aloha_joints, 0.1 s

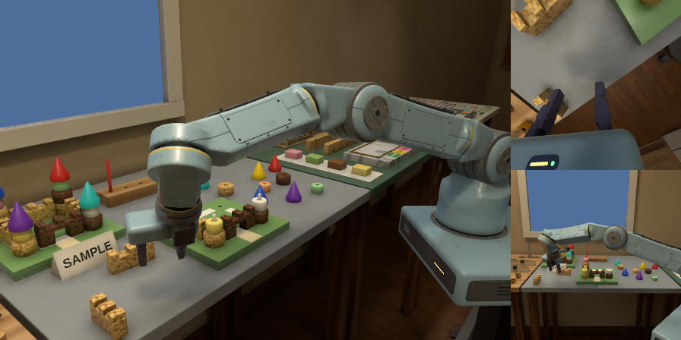R joints -26 66 8 36 -57 98 -107, 709 275 84, 11 -31 -94, -94 -35 1, 50. Torso joints 508. Camera 609 892 439, -4 -94 -33, -100 4 1
[-0.451, 1.159, 0.137, 0.633, -0.987, 1.719, -1.859, 0.70, 0.508]

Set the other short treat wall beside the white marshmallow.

[-0.468, 1.161, 0.136, 0.639, -1.019, 1.652, -1.946, 0.70, 0.508]
